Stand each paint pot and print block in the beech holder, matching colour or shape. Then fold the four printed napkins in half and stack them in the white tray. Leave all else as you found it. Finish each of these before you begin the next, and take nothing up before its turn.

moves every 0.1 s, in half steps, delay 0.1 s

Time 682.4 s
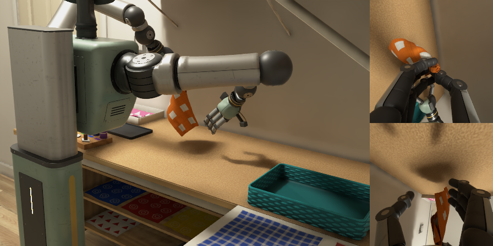C516 R536614645467573559425518436073t500454645i523544646m500544646r477544647e560542528 L497576674557574536563433539000t500506644i523503644m500488647r477504644e395498682

R495492507499496508500 L496498501500520500500
R495494505499496508500 L496500501498518500500
R495492505501496508500 L496498501498516498500
R496494503501496506500 L498498500500512498500
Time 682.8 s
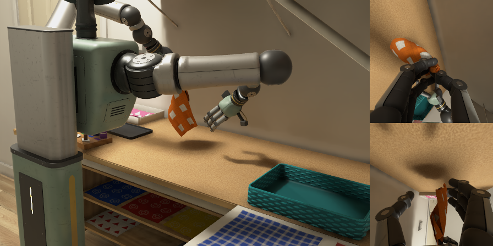C516 R535613646459571557427512433073t500454645i523544646m500544646r477544647e560542530 L497576675561574527568433529000t500506644i523503644m500488647r477504644e388501686

R496496501 L498498498500508500500
L498498498500504500500
hold
hold
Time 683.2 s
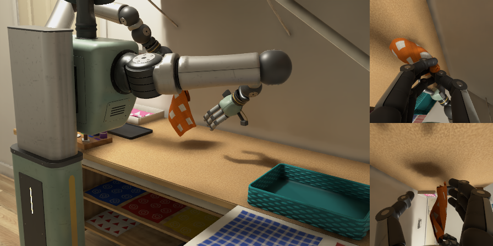C516 R535612647456570556428510432073t500454645i523544646m500544646r477544647e560542531 L497576675563574522570433525000t500506644i523503644m500488647r477504644e385503687

hold
R498498500
hold
hold
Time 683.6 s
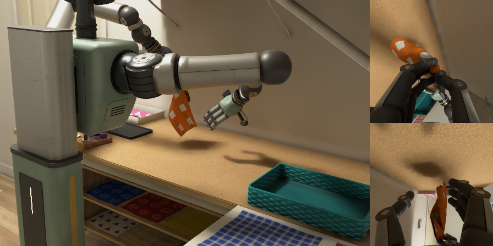C516 R535612647456570557428510432073t500454645i523544646m500544646r477544647e560542531 L497576675563574522570433525000t500506644i523503644m500488647r477504644e385503687

hold
hold
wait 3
R496498499500496502500 L496498501500506500500
R494496499501494504500 L496498501500512500500
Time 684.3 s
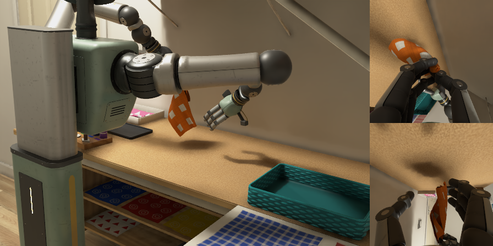C516 R535612647456570556428510431073t500454645i523544646m500544646r477544647e560542531 L497576675563574522570433524000t500506644i523503644m500488647r477504644e385503687

R490496501503492504500 L496500503500516500500
R488496502503490506500 L498498502500518500500
R488498500501490506500 L498498502500520500500
R490498499501490506500 L498498500500520500500
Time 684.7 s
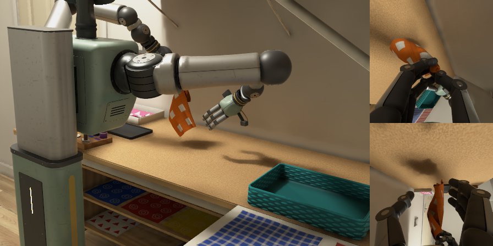C516 R533612647450567554432508427073t500454645i523544646m500544646r477544647e560543532 L497576675565574514573433515000t500506644i523503644m500488647r477504644e382506689

R490496499503490506500 L498500500500520500500
R490496499503490506500 L498498502500522498500e483514507
R488496500503490506500 L498498502500522498500
R488496500501490506500 L498496500500520500500
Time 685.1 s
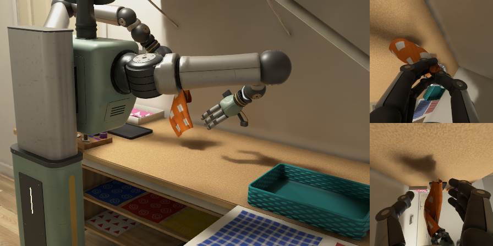C516 R531611647443564551438506422073t500454645i523544646m500544646r477544647e561543534 L497576675567574504574433503000t500506644i523503644m500488647r477504644e377510691

R490496499501488506500 L498498500500520500500
R490498499503488506500 L498498502500520500500
R490498499503490506500 L498500502498522500500
R490496499501490506500 L498498502498522500500
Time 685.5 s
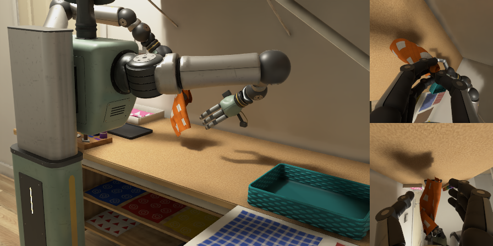C516 R529611647436561547444505417073t500454645i523544646m500544646r477544647e561543537 L497576676567574493574433492000t500505644i523503644m500488647r477504644e375512693

R488496500501490506500 L498498500500518500500
R490498499503492504500 L498498500500516500500
R492498499503494504500 L498498500500512500500
L498498500500508498500
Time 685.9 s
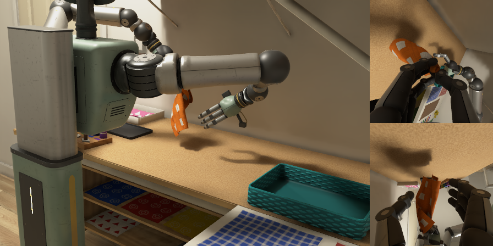C516 R527610647431558543450504414073t500454645i523544646m500544646r477544647e561544540 L497576676565574484572433482000t500505644i523503644m500488647r477504644e375514694

R496498499500498500500
L498498500500502500500
hold
hold
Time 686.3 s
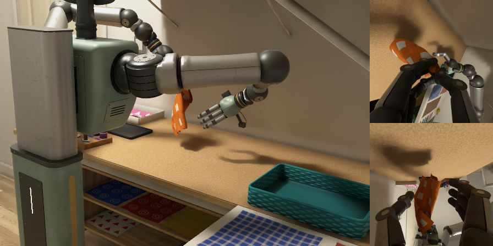C516 R527610647430557542451503413073t500454645i523544646m500544646r477544647e561544540 L497576676565574481571433480000t500505644i523503644m500488647r477504644e374515694

hold
hold
hold
hold
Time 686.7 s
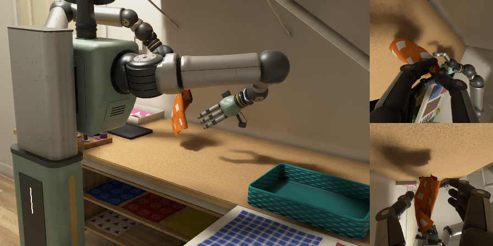C516 R527610647430557542451503413073t500454645i523544646m500544646r477544647e561544540 L497576676565574482571433480000t500505644i523503644m500488647r477504644e375515694

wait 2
R490498503501498504500t500501500i500499500m500499500r500499500e500494514
R479496511501496506500t500505500i500495500m500495500r500495500e501500520
R468496517503494508500t500508500i500492500m500492500r500492500e500510526 L498500498
R460500520503492510500t500511500i500494500m500489500r500490500
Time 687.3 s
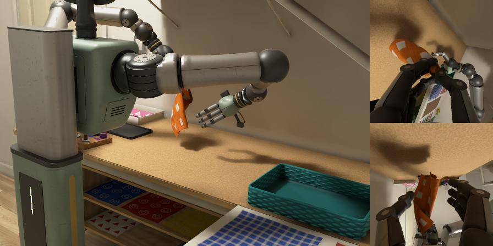C516 R524610648427555541453502412068t500456645i523541646m500542646r477541647e561543542 L497576676565574482571433480000t500505644i523503644m500488647r477504644e375515694

R459496522504492512500t500505500i500495500m500495500r500495500
R458498520504492512500t500505500i500495500m500495500r500496500
R458500520504492512500t500502500i500498500m500499500r500499500
R460504520503492510500t500507499i500497500m500497500r500496500
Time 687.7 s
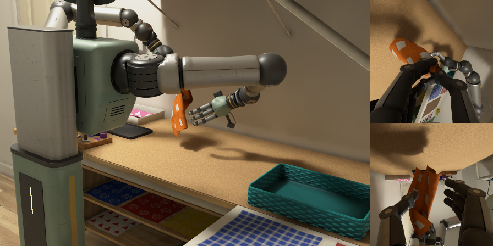C516 R515610653420547537459501409053t500463645i523535647m500534646r477534647e561547548 L498576676565574482571433480000t500505644i523503644m500488647r477504644e375515694

R460508518503496506500t500502500m500499500r500498500
R460512516t500505500i500497500m500497500r500497500
R462514514t500499500i500499500m500499500r500501500
R467514513500500500500r500501500
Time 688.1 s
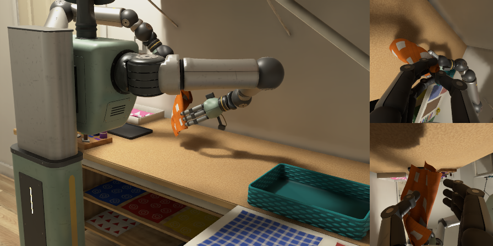C516 R506612657417544535461500408047t500468645i523532647m500532646r477532647e561550554 L497576676565574482571433480000t500505644i523503644m500488647r477504644e375515694

R477510509m500501500r500501500
R484506504
R490502501
hold
